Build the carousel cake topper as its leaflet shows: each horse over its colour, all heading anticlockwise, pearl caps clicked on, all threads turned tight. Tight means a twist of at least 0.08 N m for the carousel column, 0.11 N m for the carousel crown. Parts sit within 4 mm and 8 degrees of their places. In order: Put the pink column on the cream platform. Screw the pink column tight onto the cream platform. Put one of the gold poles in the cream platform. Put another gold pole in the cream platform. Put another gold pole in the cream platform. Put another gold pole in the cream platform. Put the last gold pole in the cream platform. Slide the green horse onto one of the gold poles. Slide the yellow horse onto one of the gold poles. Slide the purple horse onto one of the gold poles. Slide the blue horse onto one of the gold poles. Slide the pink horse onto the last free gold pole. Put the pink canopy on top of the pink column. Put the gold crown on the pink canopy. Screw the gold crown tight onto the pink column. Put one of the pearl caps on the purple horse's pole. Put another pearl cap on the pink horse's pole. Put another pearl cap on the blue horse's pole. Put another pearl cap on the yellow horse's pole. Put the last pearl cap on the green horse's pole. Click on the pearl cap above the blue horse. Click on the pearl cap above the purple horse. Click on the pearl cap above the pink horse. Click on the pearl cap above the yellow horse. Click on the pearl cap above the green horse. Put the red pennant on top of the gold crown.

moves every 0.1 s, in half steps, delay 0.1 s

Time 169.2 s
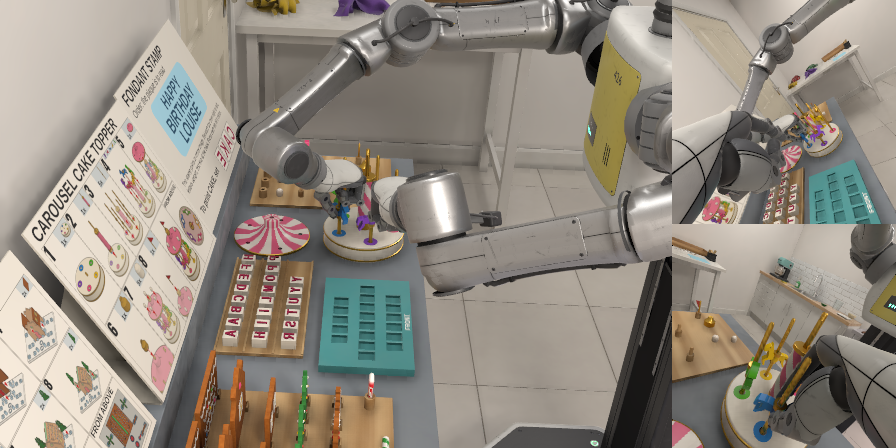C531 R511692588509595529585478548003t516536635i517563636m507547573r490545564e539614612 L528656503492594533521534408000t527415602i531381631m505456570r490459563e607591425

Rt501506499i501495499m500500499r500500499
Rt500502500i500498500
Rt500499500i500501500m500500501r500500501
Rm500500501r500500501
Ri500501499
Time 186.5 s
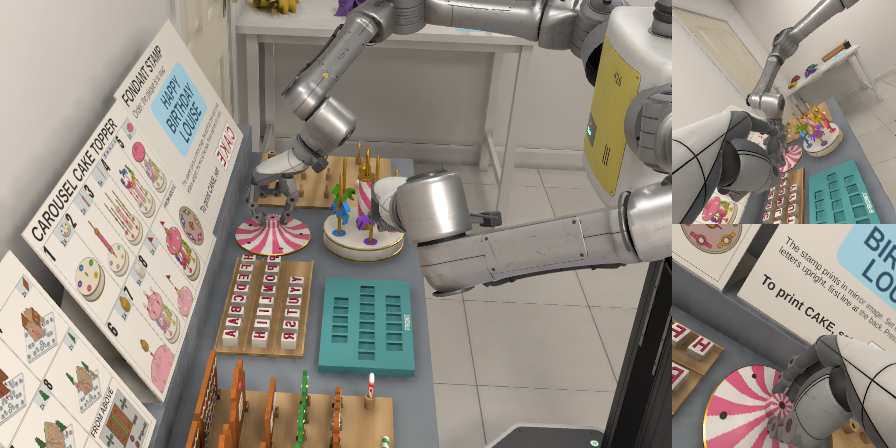C531 R478704599500600500402500517022t515531634i526569635m507569635r489544568e543615663 L528656503492594533521534408000t527415602i531381631m505456570r490459563e607591425

R504448502t501512497r500500497
R505434503t501512497r500500497
R508428506500502500500t501512497r500501497
R516416508500504500500t501512497r500501497
R524398510500508500500t501512497r500501497e515434514
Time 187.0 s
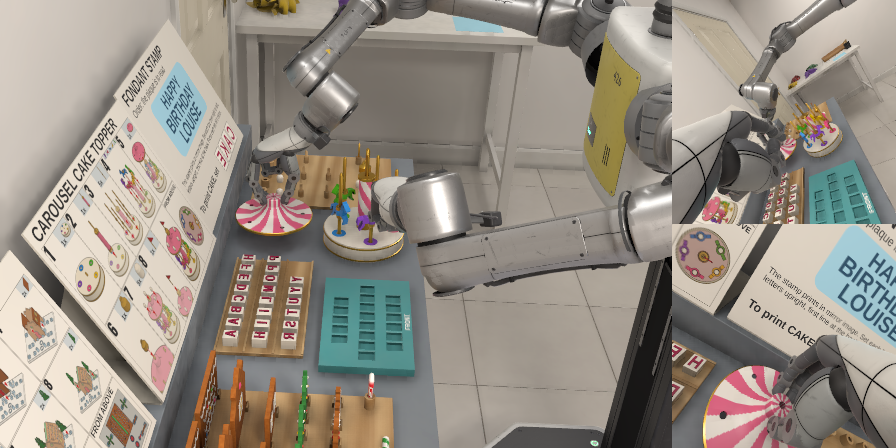C531 R480688599499600500402499519022t515530634i526568635m506569635r489545564e545605666 L528656503492594533521534408000t527415602i531381631m505456570r490459563e607591425

R538384504501508498500t500512497r500501497
R551376497501508498500t500512497
R564380485501508498500t500512497r500501499
R575388480501510498500t500512497r500501499
R591406475501510498500t500512497
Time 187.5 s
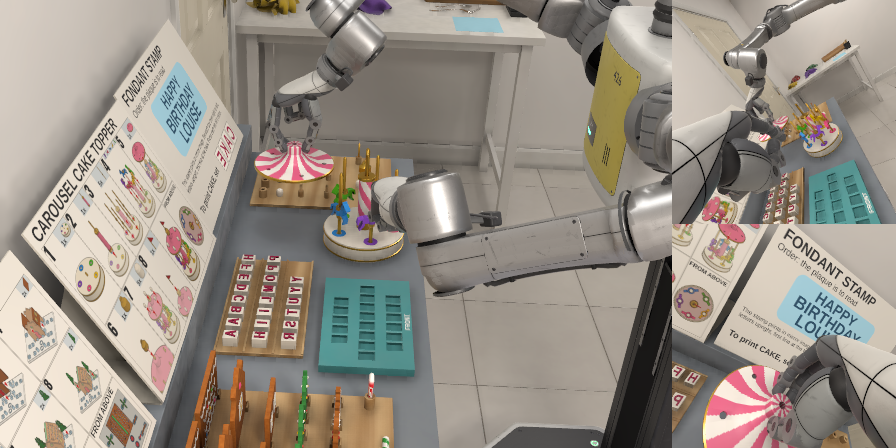C531 R491662598499600500403499525022t515530634i526568635m506569635r489546561e549589669 L528656503493594533521534408000t527415602i531381631m505456570r490459563e607591425

R605426475501508498500t500512497
R615456485501508498500t500512497
R617484499501508498500t500512497
R597504509t500512497
R565510513t500512497
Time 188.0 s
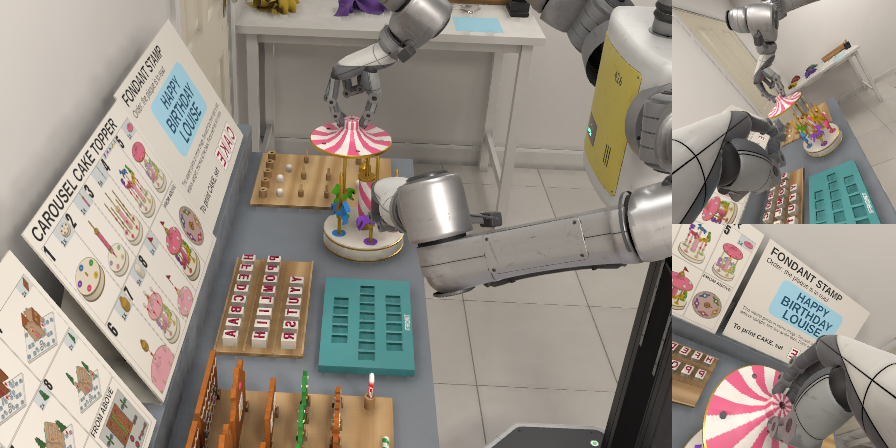C531 R519650595498600500405498532022t515530634i526568635m506569635r489547560e555576670 L528656503492594534521534408000t527415602i531381631m505456570r490459563e607591425

R533508510t500512497
Rt500512497
Rt500512497
Rt500512497
Rt500512497
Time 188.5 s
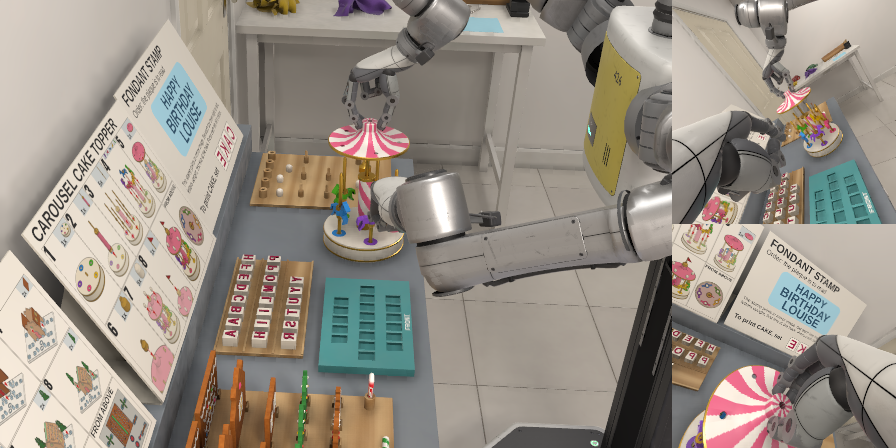C531 R523651596499600501405499532022t515530634i526568635m506569635r489547560e555576670 L528656503493594533521534408000t527415602i531381631m505456570r490459563e607591425

Rt500512497
R505498503t499512497
Rt499512497
Rt499512497
Rt499512497
Rt499512497
Rt499512497
R504506502t499512497e498500495
R501518503502498501500t499512497
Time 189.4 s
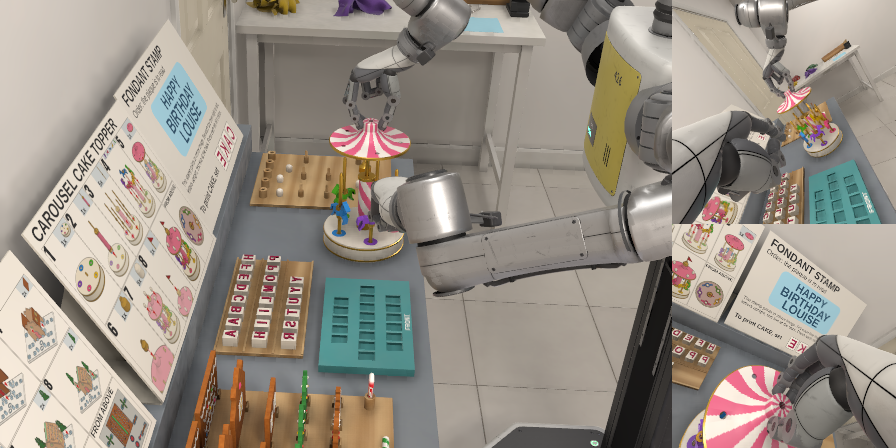C531 R523651596499600501405499532022t515530634i526568635m506569635r489547560e555575670 L528656503492594533521534408000t527415602i531381631m505456570r490459563e607591425

R501530503t499512497
R502538501t499512497
R502540501499500502500t499512497
R502540501t499512497
R504536502t499512497
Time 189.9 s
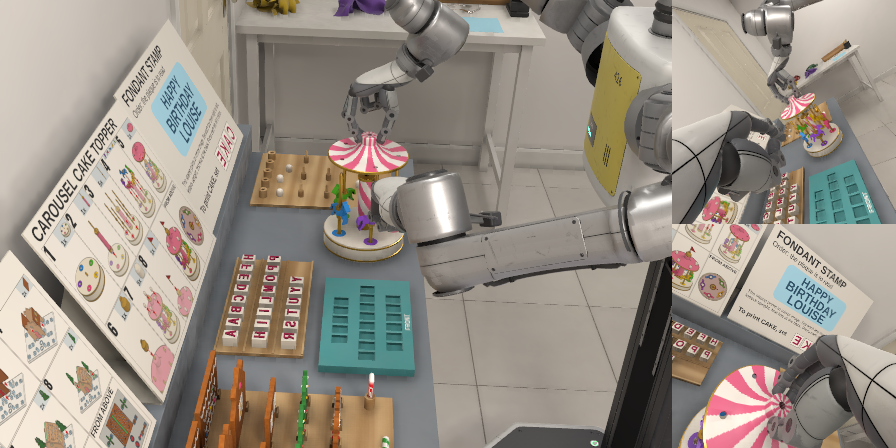C531 R523660596499600501405498532022t515530634i526568635m506568635r489547560e552580668 L528656503492594533521534408000t527415602i531381631m505456570r490459563e607591425

R504528502500502500500t499512497m501494498
R503522504t499512497
R504520502t499512497
R504516502t498512497
R504508502t498512497
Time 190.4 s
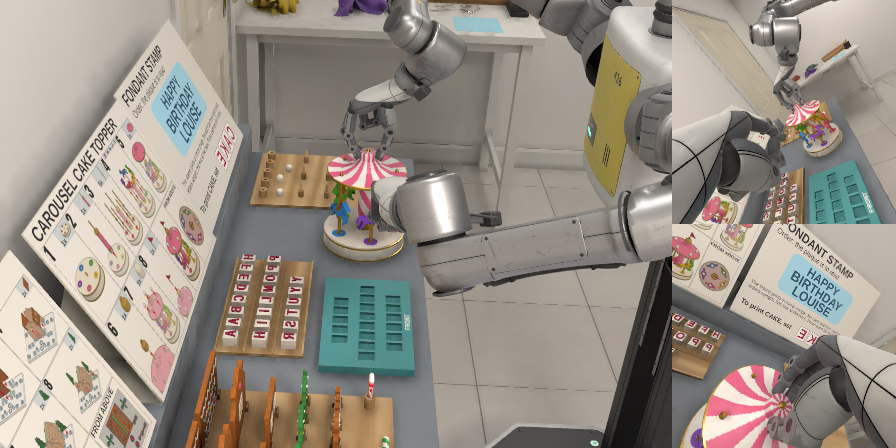C531 R523667596499600502405498532022t515530634i526568635m508569635r489547560e550584667 L528656503492594533521534408000t527415602i531381631m505456570r490459563e607591425

Rt499512497
Rt499512497
Rt499512497
Rt499506499i499497499m500497499
Rt500499500i500499500m500499500
Ri500501500m500501500
hold
Rt500499500i500501500m500501500
Ri500501500m500501500
Rt499495500i500505500m500505500r500500501
Rt499492500i500511500m500511499r500498505
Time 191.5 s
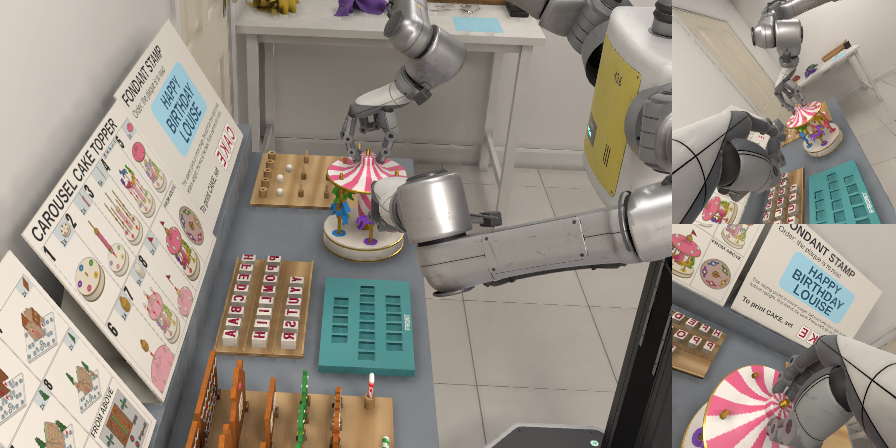C531 R523668596499600502405498532028t515527634i526571636m508572636r489547560e550584667 L528656503492594533521534408000t527415602i531381631m505456570r490459563e607591425

Rt499494500i500509500m499508500r500497507
Rm499504500r500497507
Rr500499506
Rr500500504
R503486504t500501500
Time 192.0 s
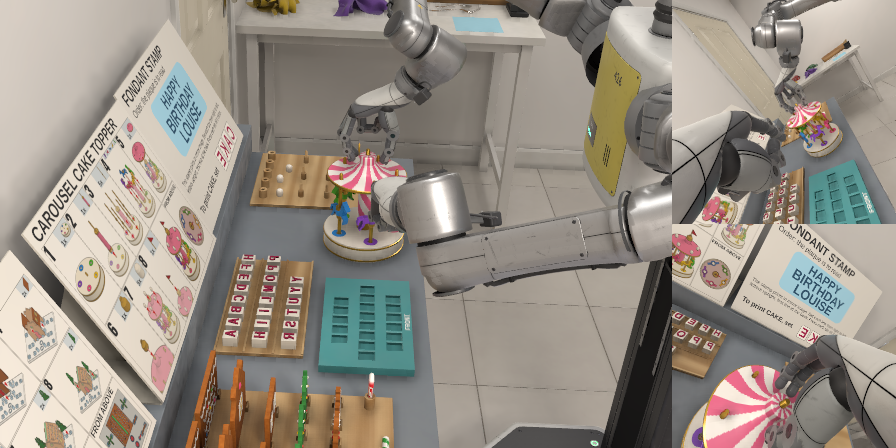C531 R523668596499600502405498532043t514521634i526580636m507580636r489543569e550584667 L528656503492594533521534408000t527415602i531381631m505456570r490459563e607591425

R503462504r500500501
R503444508r500500501
R503444515500498500500
R505466543500492500500
R508496578500484500500
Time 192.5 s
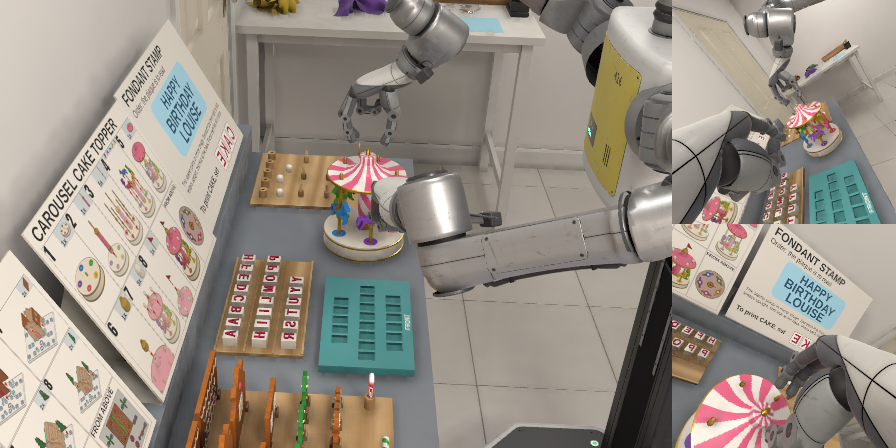C531 R523658598499600502405498531042t514522634i526580636m507580636r489543571e553579670 L528656503492594533521534408000t527415602i531381631m505456570r490459563e607591425

R509524610498478499500e572516615
R511540624498476499500
R512550627498478499500
R511558624500480500500
R511564620500480500500
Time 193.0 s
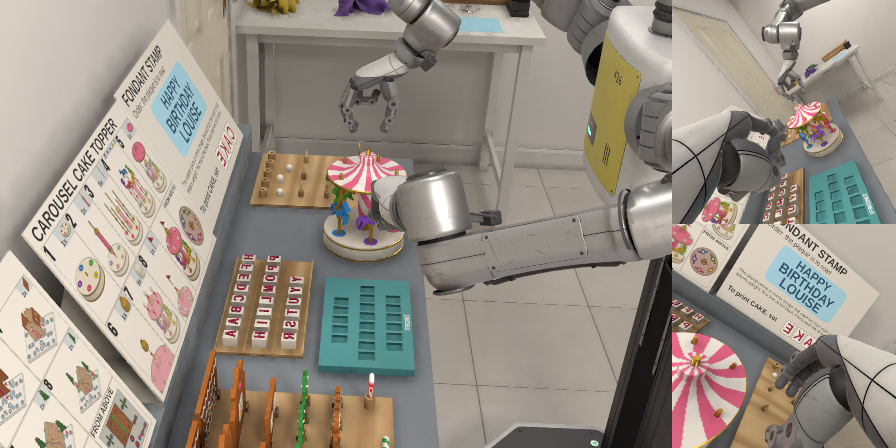C531 R525668629499600501401499511042t514522634i526580636m507580636r489543571e577586703 L528656503492594533521534408000t527415602i531381631m505456570r490459563e607591425

R510568617500480500500e601530576
R508572616498480499500
R510578613498478499500
R509582601498480499500
R508582582500484500500
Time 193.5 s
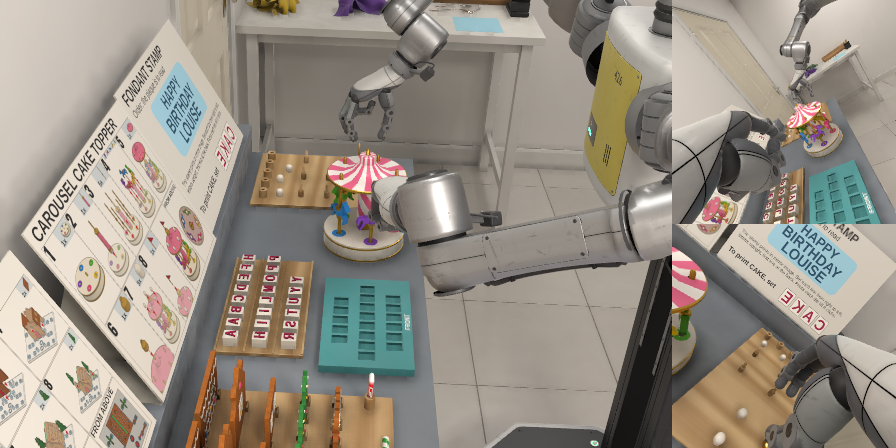C531 R527687657500600500400500492042t514522634i526580636m507580636r489543571e600593719 L528656503492594533521534408000t527415602i531381631m505456570r490459563e607591425

R505576556499488502500
R502566530
R503556513
R503546504500500500500
R502538501e476518494
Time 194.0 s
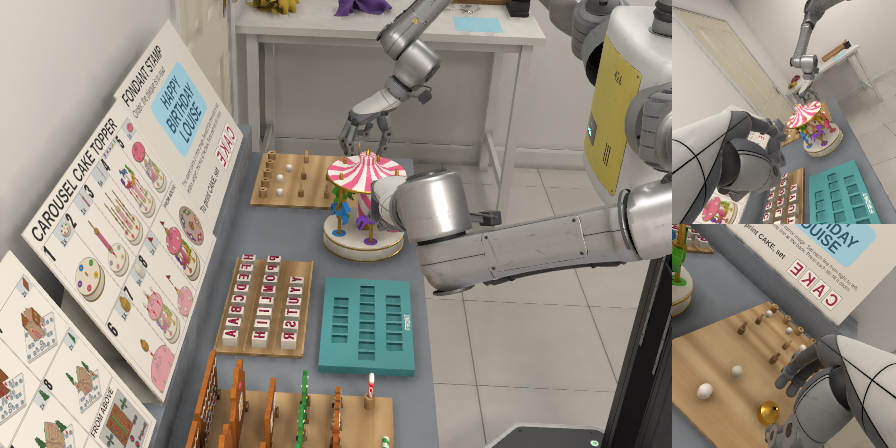C531 R527704666500600500401500487041t514522634i526580636m507580636r489543571e600600720 L528656503492594533521534408000t527415602i531381631m505456570r490459563e607591425

R500532500
R502522501
R503510499
hold
hold
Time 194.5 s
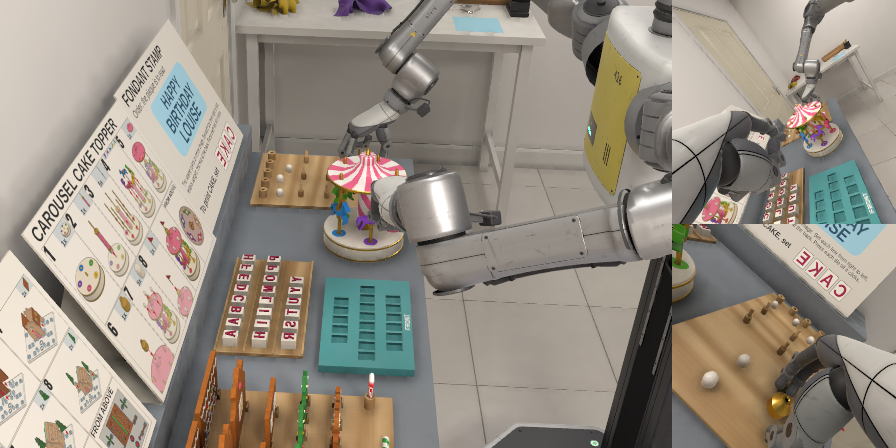C531 R527709666500600500401500487041t514522634i526580636m507580636r489543571e597603720 L528656503492594533521534408000t527415602i531381631m505456570r490459563e607591425

hold
hold
hold
R500498500
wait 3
Rt500503500i500496500m500496500
R500498500t501505500i500494500m500495500
Rm500494500
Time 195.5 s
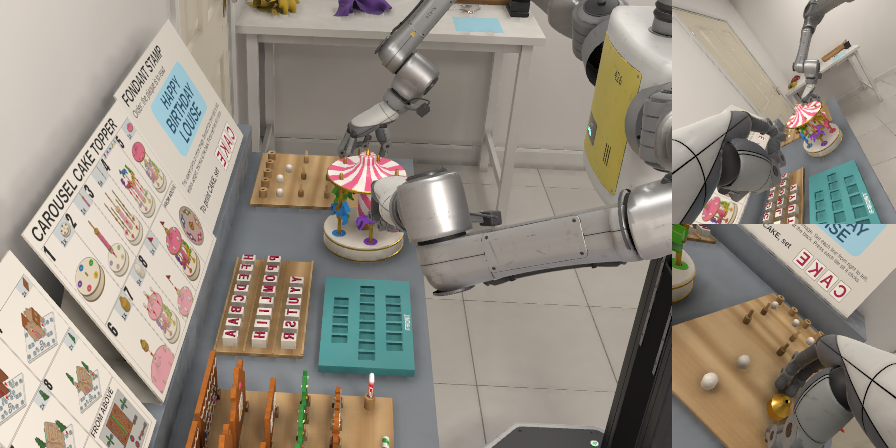C531 R527709665500600500401500487038t514524634i526578636m507578636r489543571e597603719 L528656503492594533521534408000t527415602i531381631m505456570r490459563e607591425

Rt501504500i500494500m500494500
Rt501503500i500494500m500494500
Rt501503500i500494500m500494500
Rt501504500i500494500m500494500
Ri500494500m500494500
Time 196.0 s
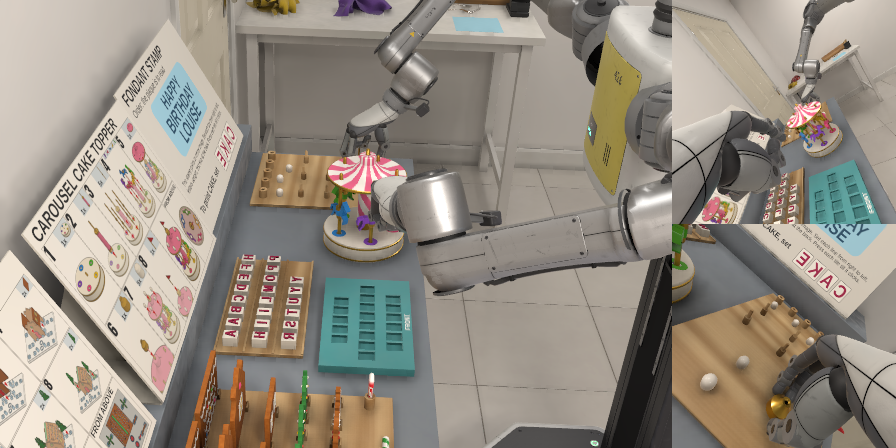C531 R526709665500600500401500487023t515529634i526569636m507568636r489543571e597603719 L528656503492594533521534408000t527415602i531381631m505456570r490459563e607591425

Rt500499500i499498500m500497500
Rt500505499i499497499m500498499r500500499
R503500499t501512497i499495498m500496497r500500497
Rt502517496i499494498m500495497
R503486499t501515496r500500497 L505506512
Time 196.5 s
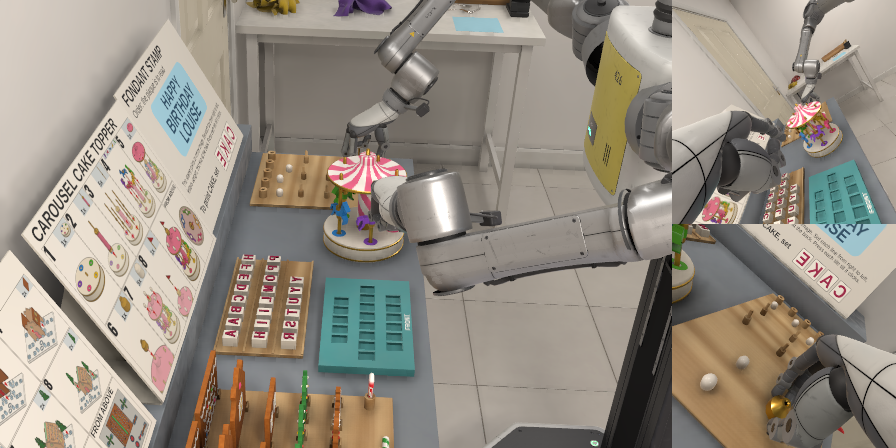C531 R527709665500600500401500487020t515530634i526566636m507566635r489543569e596603719 L528656503492594533521534408000t527415602i531381631m505456570r490459563e607591425

R503462499t501515496i499492497m500493497r500500497 L506522532500498504500
R502450496t501514496r500500497 L509538556501496507500
R503454490500498500500t501514496r500500497 L514550574503494508500
R498456472500492500500t501514497i498492498m499493498r500501497 L516556582504494511500
R495454444500486500500t501514497r500501497 L515558586504494511500
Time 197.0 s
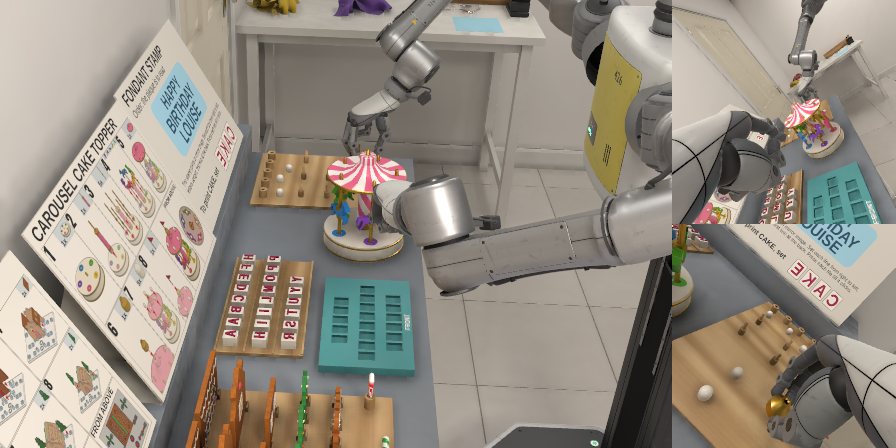C531 R527700664500600500401500486019t515531634i527566635m507566635r489544565e599598720 L530664515488593534522536409000t527415602i531381631m505456570r490459563e600595426

R493446416500482500500t501514497r500501497 L515560586504492511500
R491436399500480500500t501515496e449474472 L515560586503492513500
R490428392500478500500t501515496r500501498e444468465 L516560584503492513500
R491424390500478500500t501515496e443466462 L516558584503494513500
R492422393498478499500t501515496r500502499e445468458 L513552576504494511500
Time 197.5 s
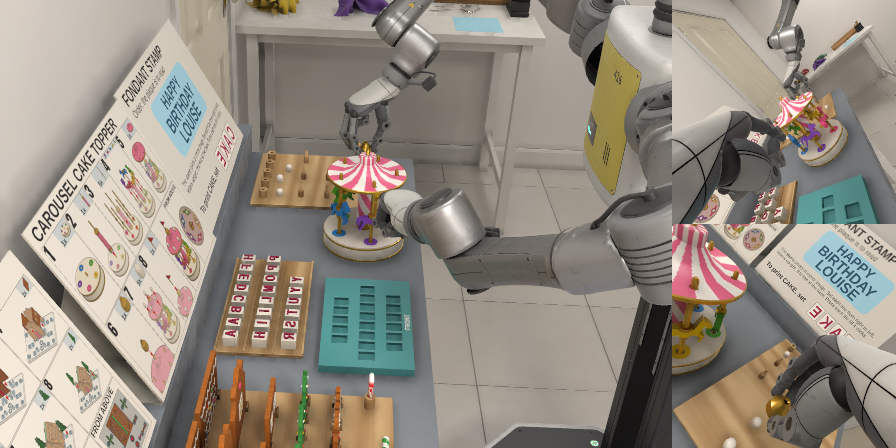C531 R524686644499600500404500471019t515531634i526567636m506565636r489545561e591593714 L531678535479591534524539411000t527415602i531381631m505456570r490459563e590610427

R490416396498476499500t501515496 L511538562504494509500
R491416399500476500500t501515496 L509524540504496506500
R493414400500474500500t501514496m500494497 L506510519
R496422397498472499500t501515496
R502438395498470499500t501514496e448474444
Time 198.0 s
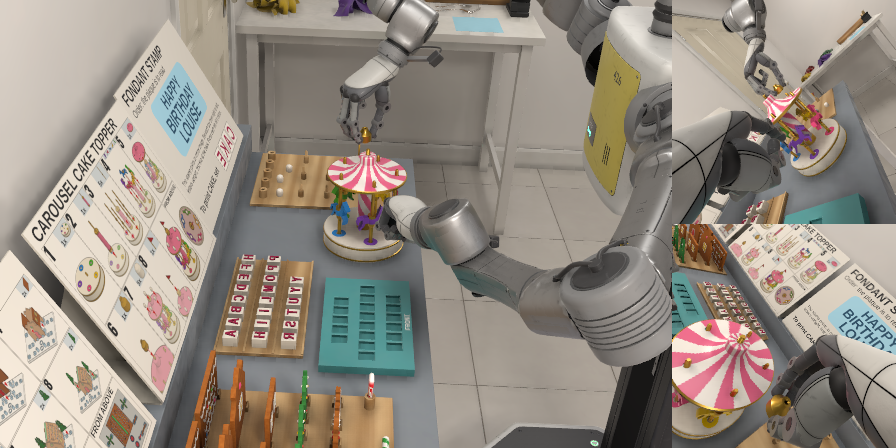C531 R522666617500600501412500452019t515531634i526567636m506565636r489547560e578584703 L533687548472589535525542413000t527415602i531381631m505456570r490459563e583630431

R505462406498474499500t500514496e449482445
R509488426497482501500t500514496
R507502454497492501500t500514496
Rt500514496
Rt500514496
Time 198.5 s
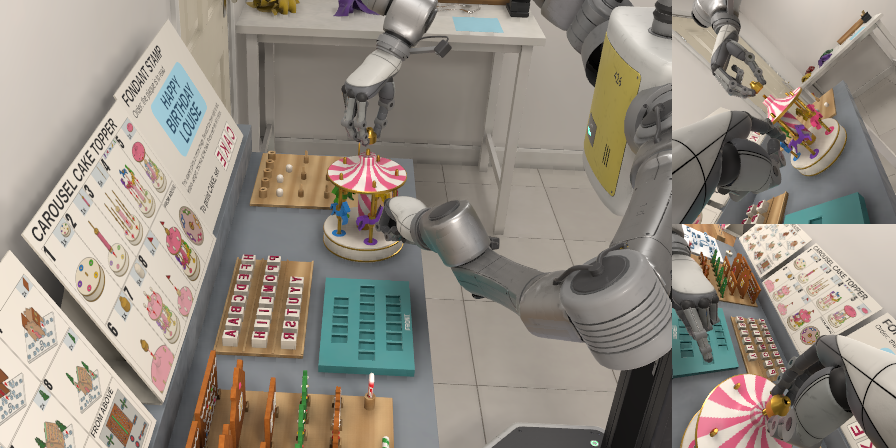C531 R523658595500600500423500436019t515531634i526567636m507565635r489547560e567579691 L533688548472589536525542413000t527415602i531381631m505456570r490459563e584631431

Rt500514496
R504500502t500514496
Rt500514496
Rt500514496
Rt500514496
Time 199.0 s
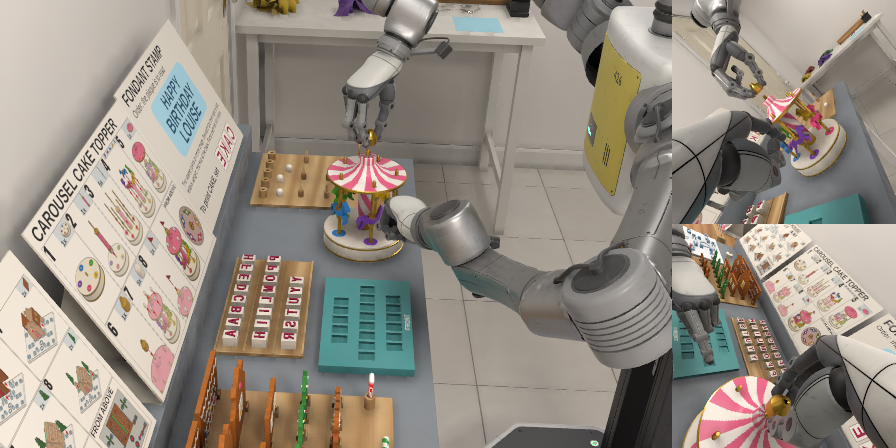C531 R523658596500600500423500436019t515531634i526567636m507565635r489547560e567579691 L533688548472589536525542413000t527415602i531381631m505456570r490459563e584631431

Rt500514496 L502500501
Rt500514496
Rt500514496
Rt500514496
Rt500514496
Rt500514496m500494498
R502502501498500499500t500514496
R501508503496500498500t500514496
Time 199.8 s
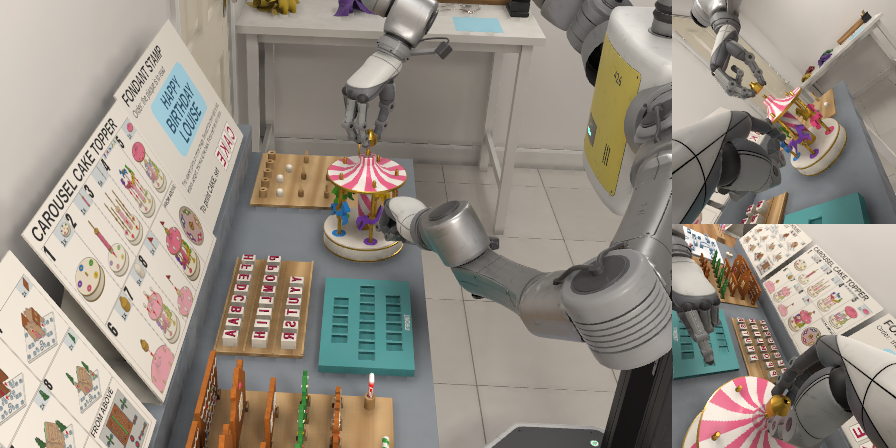C531 R523658596500600500423500436019t515531634i526567636m507565635r489547560e567579691 L533688548472589536525542413000t527415602i531381631m505456570r490459563e584631431

R501510503495500497500t500514496
R501510503495500497500t500514496
R502510501t500514496
R502512501t500514496
R503512499t499514496
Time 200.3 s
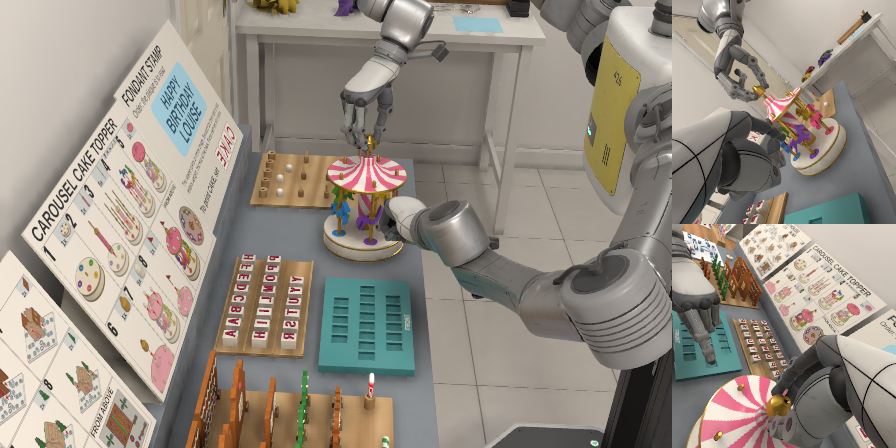C531 R523661596502600496423499436019t515531634i526567636m507566636r489547560e567583692 L533688548472589536525542413000t527415602i531381631m505456570r490459563e584631431

R502510501t499514496
R504506502t499514496
Rt500515496
R504502500t500515496
Rt499515496
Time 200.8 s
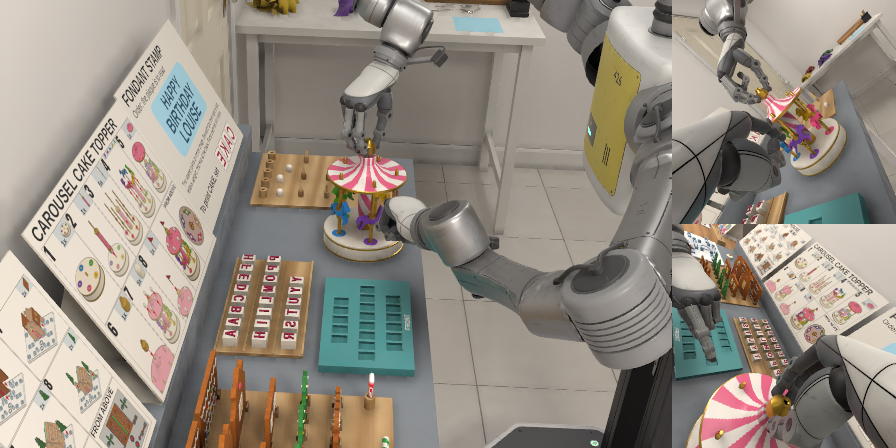C531 R523663596502600496423499436019t515531634i526566636m507565635r489547560e566583692 L533688548472589536525542413000t527415602i531381631m505456570r490459563e584631431

Rt499514496i499493498
R504504500501526498500t499513497m499495498e488498487
R504504500502564496500t499512497i499494498
R504504500502594496500t499511497m500496498
R503502499505608496500t499511497m500496499
R503502499505614496500t499511497
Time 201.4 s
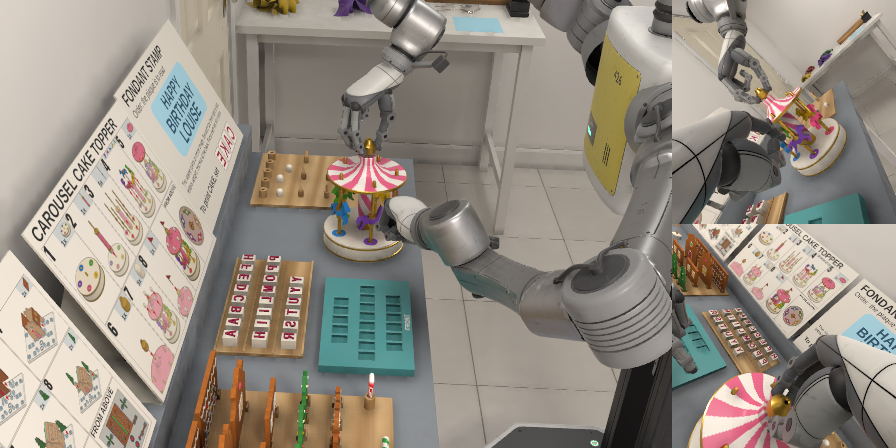C531 R523663596503600495402501478019t515531634i526566636m507565635r489547560e560580682 L533688548472589536525542413000t527415602i531381631m505456570r490459563e584631431

R504502497505618496500t499511497
R504502497506618496500t499511498e443496383
R504502497507618495500t499511498i499495499
R504502497505618494500t499511498m500497499
R503502499505618496500t499511497e468518417
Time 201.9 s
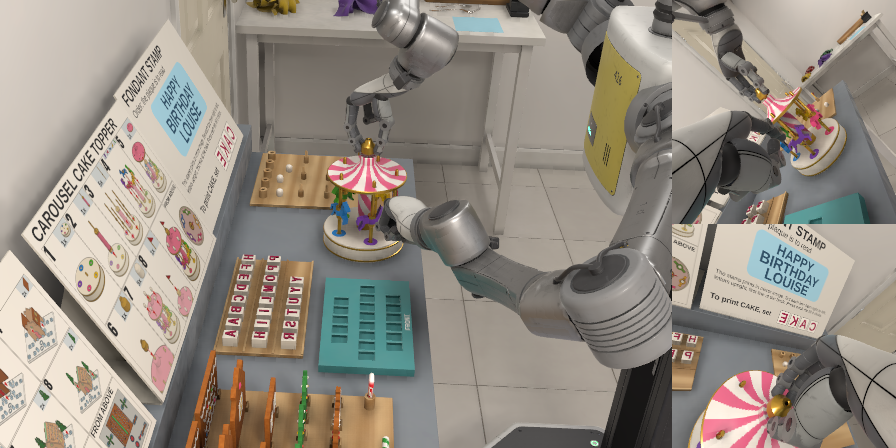C531 R523663596502600495431505573019t515530634i526566636m506566636r489547560e548580657 L533688548472589536525542413000t527415602i531381631m505456570r490459563e583631431

R503502499505616496500t498510497m500496498e482496421
R501502498504616493500t498510497i499494498e489488429
R501502498503618495500t498510497e490502453
R500502500503618495500t498509498i499493498
R499502502501618494500t498509498
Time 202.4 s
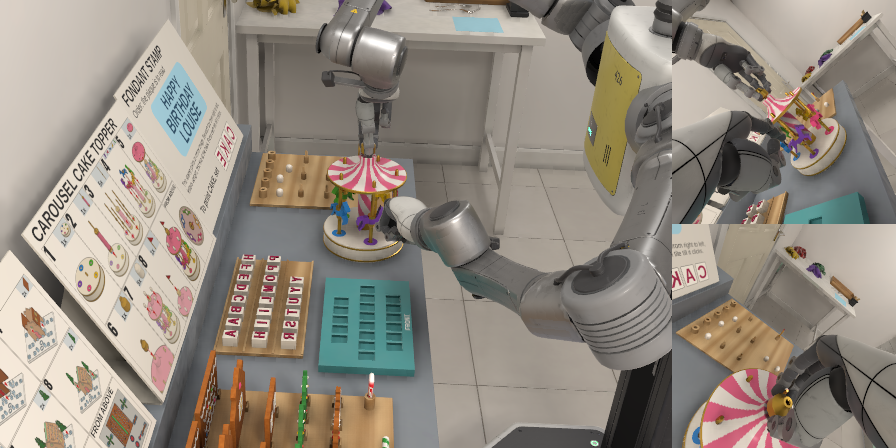C531 R523663596502600496517503598019t515532634i526568636m506567635r489547560e545579644 L533688548472589536525542413000t527415602i531381631m505456570r490459563e584631431

R499502502500618496500t498509498e489540521
R502502501500618496500t498509498
R502502501500616496500t498509498
R499502502500618496500t498509498
R501502503500618496500t498509498
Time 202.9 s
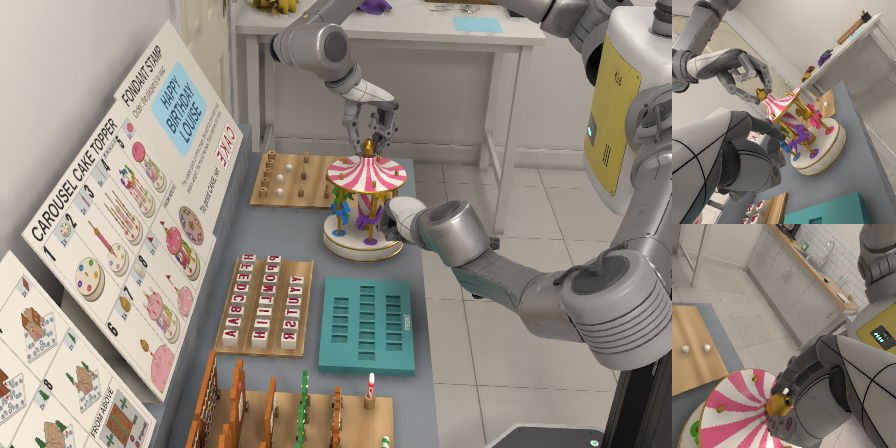C531 R523663596502600496593500536019t515532634i527567636m506567635r489547560e544587651 L533688548472589536525542413000t527415602i531381631m505456570r490459563e584631431

R501502503500618496500t498508498
R501502503498618495500t498508498
R501502503498618495500t498509498
R501502503498618495500t498509498m500495499
R503500504500618496500t498509498
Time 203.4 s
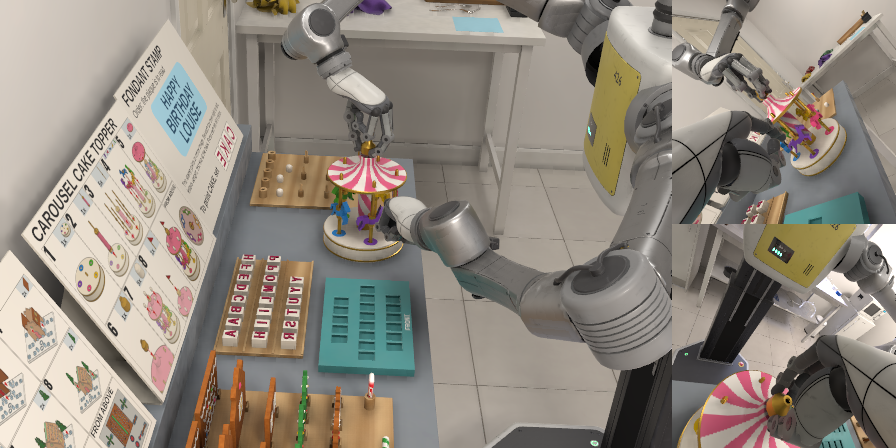C531 R523663596501600497579497438019t515532634i527567636m506566635r489547560e551589673 L533688548472589536525543413000t527415602i531381631m505456570r490459563e584631430

R504500502500620496500t498509497m500496499
R504502502500620496500t498509497e559446548
R504502502499618497500t498510497
R504500502499606497500t498510498
R504500502498576499500t498510498
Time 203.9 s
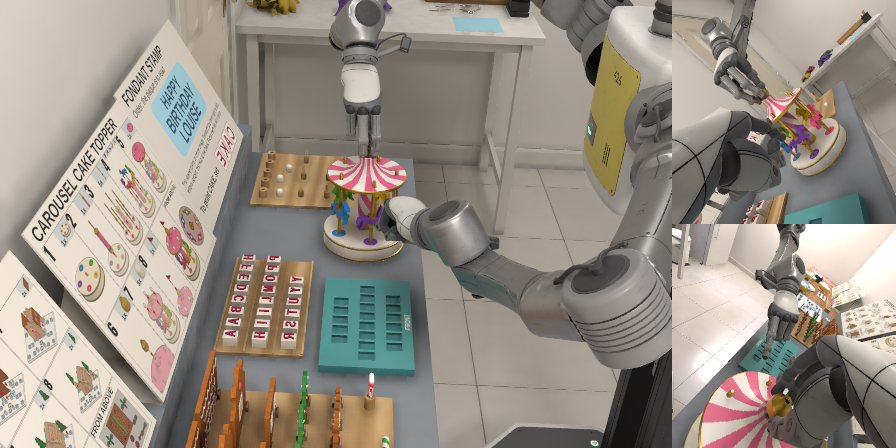C531 R523663596502600497477498403019t515531634i527567636m507565635r489547560e567572686 L533688548472589536525542413000t527415602i531381631m505456570r490459563e584631431

R503500499500544500500t498510498
R504500502500518500500t498510497
R504500502t498510497
Rt498511497m500497499
Rt498510498
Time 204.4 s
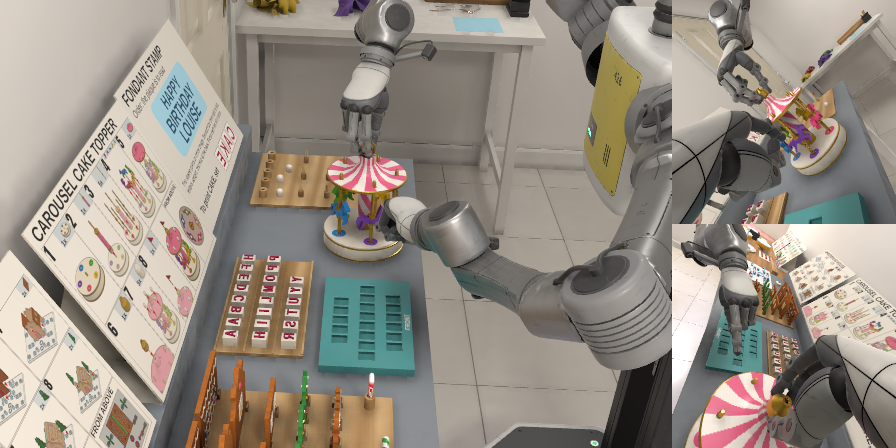C531 R523663596502600496451497413019t515531634i526566636m507565635r489547560e569565682 L533688548472589536525542413000t527415602i531381631m505456570r490459563e584631431

Rt499506499i499496499m500498499
Rt500501500i500499500m500499500
Rt500499500i500501500m500501500
hold
Rt500499500i500501500m500501500
Ri500501500m500501500
Rt499496500i500504500m500504500
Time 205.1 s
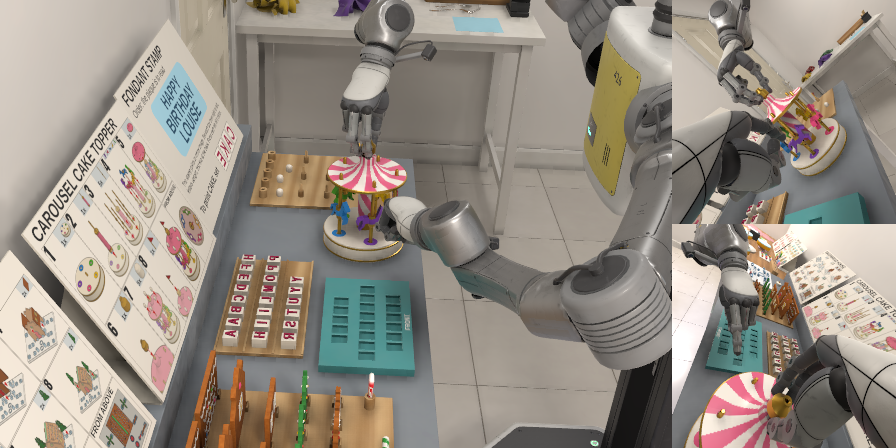C531 R523664596502600496451498413023t515529634i527568636m507567636r489547560e569565682 L533688548472589536525542413000t527415602i531381631m505456570r490459563e584631431

Rt499494500i499509500m500511500r500498504
Ri499507500m500509500r500499505
Rt500498500m500505500r500499506
Rt500501500r500499506
Rr500499505
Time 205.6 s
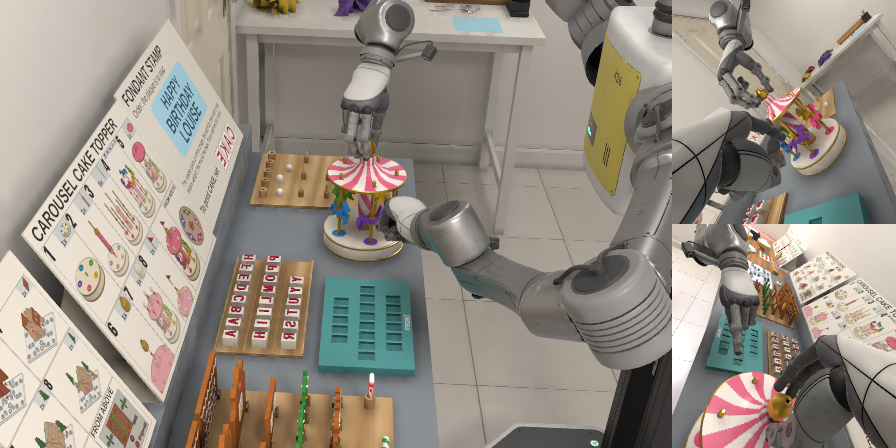C531 R523664596502600496451498413037t514523634i526576636m507577636r489545566e569565682 L533688548472589536525542413000t527415602i531381631m505456570r490459563e584631431

R503498499500484500500r500498504
R503500499499440502500t500501500r500499502
R501500503498402504500
R498500508495386504500
R500500504495384504500
